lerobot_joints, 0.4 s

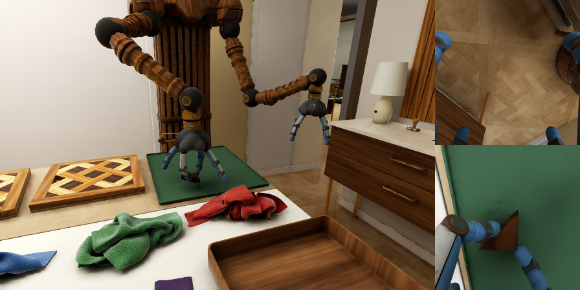R joints 35 82 -121 77 88 -58 -85, 744 -252 58, 0 0 -100, -64 77 0, 36, tips 0 -28 178, 130 0 169, 0 28 178, -132 0 169. L joints 10 25 6 91 -3 -115 74, 680 392 117, 0 0 -100, 0 -100 0, 195, tips 0 110 179, 110 0 179, 0 -110 179, -110 0 179. Torso joints 464. Base. Camera 1557 -540 466, -85 41 -32, 43 90 1
{"right_j1.pos": 35.3, "right_j2.pos": 81.5, "right_j3.pos": -121.0, "right_j4.pos": 76.8, "right_j5.pos": 87.6, "right_j6.pos": -57.8, "right_j7.pos": -85.0, "right_grip.pos": 18, "right_thumb_x.pos": 0.0, "right_thumb_y.pos": -27.8, "right_thumb_z.pos": 178.3, "right_index_x.pos": 129.7, "right_index_y.pos": -0.2, "right_index_z.pos": 169.3, "right_middle_x.pos": 0.1, "right_middle_y.pos": 27.9, "right_middle_z.pos": 178.2, "right_ring_x.pos": -131.7, "right_ring_y.pos": 0.0, "right_ring_z.pos": 169.0, "left_j1.pos": 10.2, "left_j2.pos": 24.6, "left_j3.pos": 5.6, "left_j4.pos": 91.1, "left_j5.pos": -2.5, "left_j6.pos": -115.4, "left_j7.pos": 73.6, "left_grip.pos": 100, "left_thumb_x.pos": 0.0, "left_thumb_y.pos": 109.7, "left_thumb_z.pos": 178.8, "left_index_x.pos": 109.7, "left_index_y.pos": 0.0, "left_index_z.pos": 178.8, "left_middle_x.pos": 0.0, "left_middle_y.pos": -109.8, "left_middle_z.pos": 178.8, "left_ring_x.pos": -109.8, "left_ring_y.pos": 0.0, "left_ring_z.pos": 178.8, "t1.pos": 463.8, "forward.pos": 0.0, "left.pos": 0.0, "turn_left.pos": 0.0}

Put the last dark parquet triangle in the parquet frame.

{"right_j1.pos": 41.4, "right_j2.pos": 84.0, "right_j3.pos": -121.8, "right_j4.pos": 82.6, "right_j5.pos": 87.2, "right_j6.pos": -57.5, "right_j7.pos": -81.7, "right_grip.pos": 11, "right_thumb_x.pos": 0.0, "right_thumb_y.pos": -16.5, "right_thumb_z.pos": 173.0, "right_index_x.pos": 116.7, "right_index_y.pos": -0.2, "right_index_z.pos": 176.0, "right_middle_x.pos": 0.1, "right_middle_y.pos": 11.1, "right_middle_z.pos": 170.3, "right_ring_x.pos": -120.0, "right_ring_y.pos": 0.0, "right_ring_z.pos": 175.6, "left_j1.pos": 10.2, "left_j2.pos": 24.6, "left_j3.pos": 5.6, "left_j4.pos": 91.2, "left_j5.pos": -2.5, "left_j6.pos": -115.5, "left_j7.pos": 73.6, "left_grip.pos": 100, "left_thumb_x.pos": 0.0, "left_thumb_y.pos": 109.7, "left_thumb_z.pos": 178.8, "left_index_x.pos": 109.7, "left_index_y.pos": 0.0, "left_index_z.pos": 178.8, "left_middle_x.pos": 0.0, "left_middle_y.pos": -109.8, "left_middle_z.pos": 178.8, "left_ring_x.pos": -109.8, "left_ring_y.pos": 0.0, "left_ring_z.pos": 178.8, "t1.pos": 463.5, "forward.pos": 0.0, "left.pos": 0.0, "turn_left.pos": 0.0}
